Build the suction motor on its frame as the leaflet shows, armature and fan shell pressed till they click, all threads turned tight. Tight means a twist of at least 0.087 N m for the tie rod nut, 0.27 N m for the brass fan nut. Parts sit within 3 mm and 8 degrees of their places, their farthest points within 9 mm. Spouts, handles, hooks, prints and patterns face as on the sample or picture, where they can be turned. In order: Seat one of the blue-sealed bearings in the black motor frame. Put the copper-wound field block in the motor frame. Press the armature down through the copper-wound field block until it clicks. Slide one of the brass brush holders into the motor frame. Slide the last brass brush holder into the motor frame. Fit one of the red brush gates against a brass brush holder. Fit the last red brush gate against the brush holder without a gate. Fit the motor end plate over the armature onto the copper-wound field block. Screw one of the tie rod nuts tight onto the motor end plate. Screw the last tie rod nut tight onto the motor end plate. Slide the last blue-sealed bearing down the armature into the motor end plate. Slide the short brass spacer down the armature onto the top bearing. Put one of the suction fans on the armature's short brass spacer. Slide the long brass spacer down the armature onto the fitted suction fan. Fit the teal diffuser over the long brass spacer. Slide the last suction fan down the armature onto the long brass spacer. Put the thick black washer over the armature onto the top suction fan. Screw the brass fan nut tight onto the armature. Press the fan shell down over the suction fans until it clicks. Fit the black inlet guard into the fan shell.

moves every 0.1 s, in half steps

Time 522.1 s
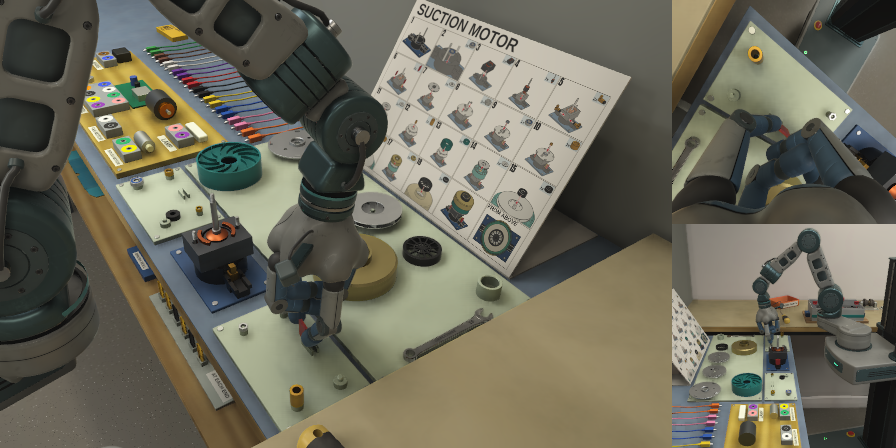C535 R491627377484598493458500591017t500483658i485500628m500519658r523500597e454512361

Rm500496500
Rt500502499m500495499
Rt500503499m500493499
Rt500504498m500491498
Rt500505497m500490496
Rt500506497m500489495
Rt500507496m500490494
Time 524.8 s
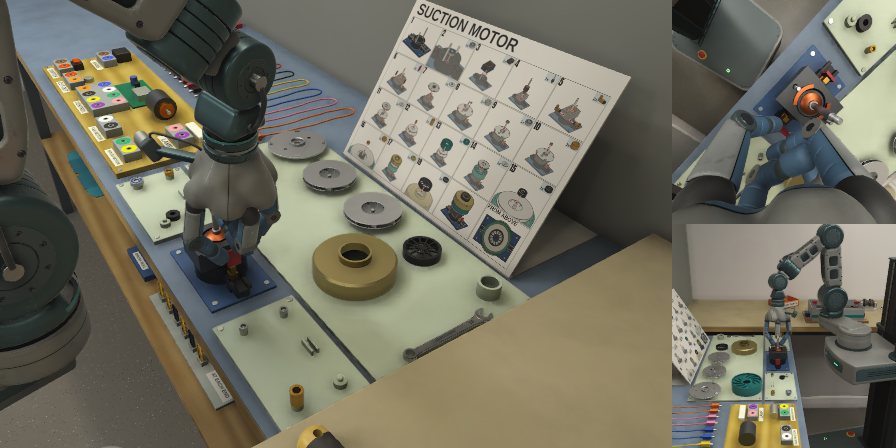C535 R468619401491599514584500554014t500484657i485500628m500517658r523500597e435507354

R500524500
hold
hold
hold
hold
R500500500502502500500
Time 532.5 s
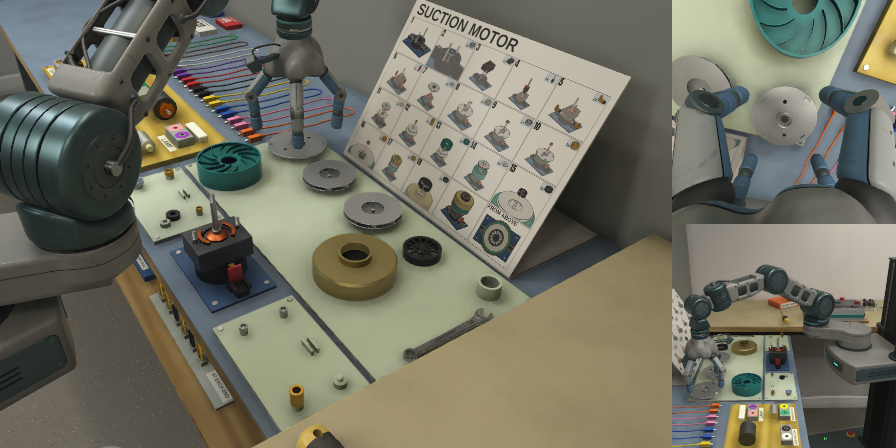C535 R484620499500600500490500599124t500428658i572500657m500571657r429500658e455541434

R500502500500476500500
R500500500500492500500
hold
hold
R500512500
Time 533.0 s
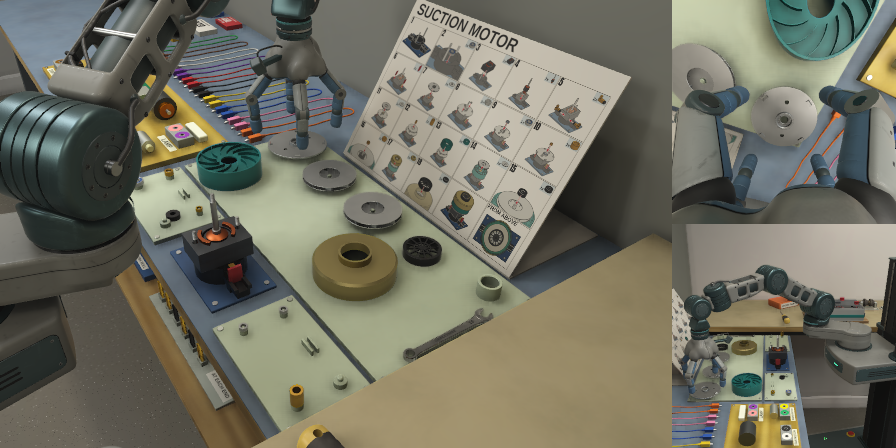C535 R484620499500600500482500598124t500428658i572500657m500571657r429500658e456541434

R500524500
R500532500
R500530500
R500524498
R502518500
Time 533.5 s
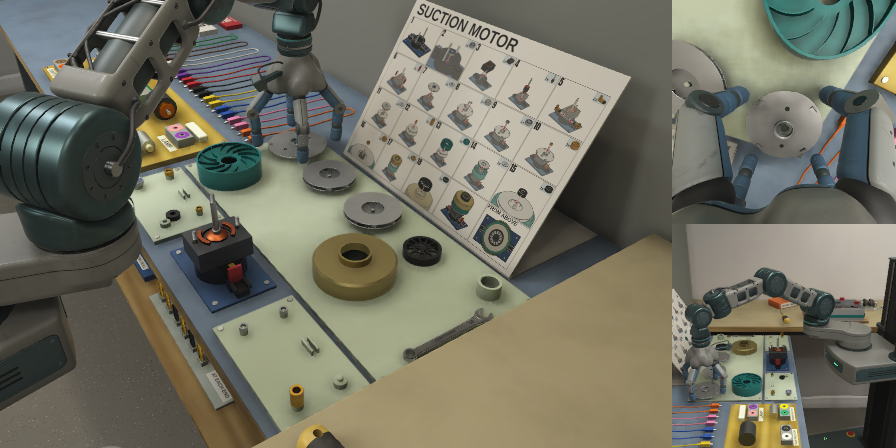C535 R484628499500600500483500598124t500428658i572500657m500571657r429500658e456543435

R500516500
R500516500
hold
R500504498
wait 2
Rt500504500i495500500m500495500r504500500
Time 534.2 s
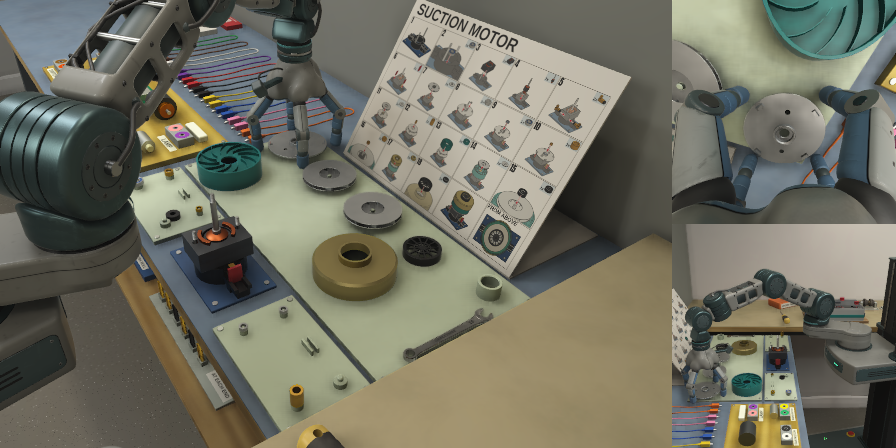C535 R484630499500600499483501598124t500429658i572500657m500571657r429500658e456544436

hold
Rt500504500i495500500m500495500r504500500
Rt500505500i494500500m500495500r504500500
Rt500505500i494500500m500495500r505500500
R502502502t500505500i494500500m500495500
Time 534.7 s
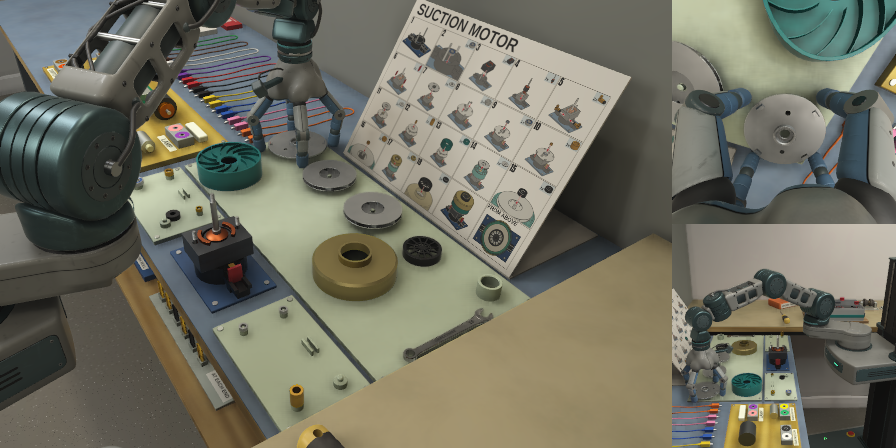C535 R484630499500600499483501598115t500432657i568500657m500566657r433500658e456544436

Rt500505500i494500500m500495500r505500500
Rt500506500i494500500m500495500r505500500
Ri494500501m500495500
Rt500501500i498500501m500499500r501500500
Rt500505500i492500500m500493500r507500500
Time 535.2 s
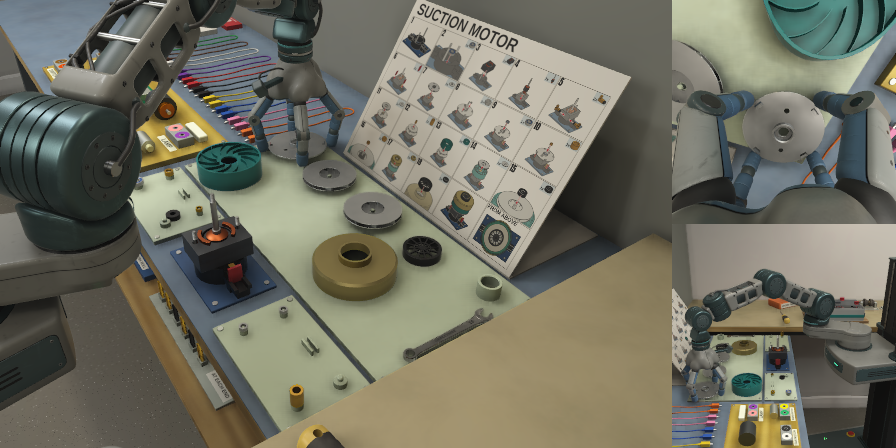C535 R484630499499600499483500598107t500436657i563500657m500562657r437500658e456544436

Rt500509500i486500499m500486499r513500499
Rt500512499i481500498m500482498r518500498
Rt500512500i482500499
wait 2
R500486500
R498468498
R495454483500502498500e494478477
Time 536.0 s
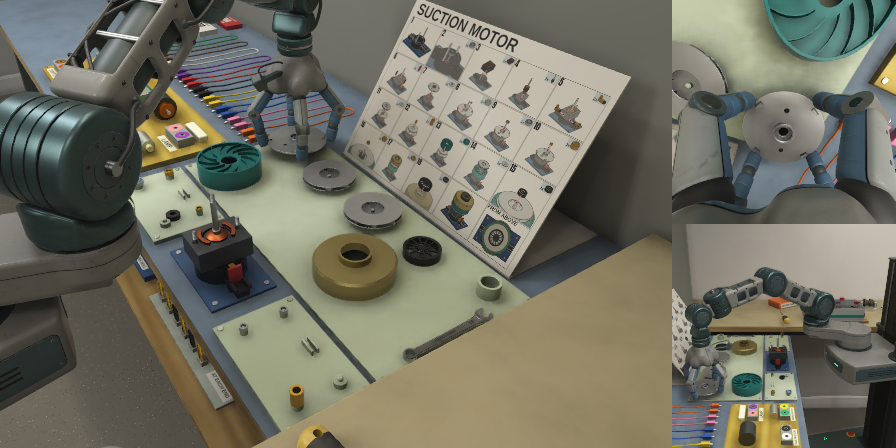C535 R483626498500600500483500598104t500438657i562500657m500560657r439500657e456543435

R491448464500504498500
R484446436500506500500
R476448412500508500500
R471454399500508502500
R470458392500510502500
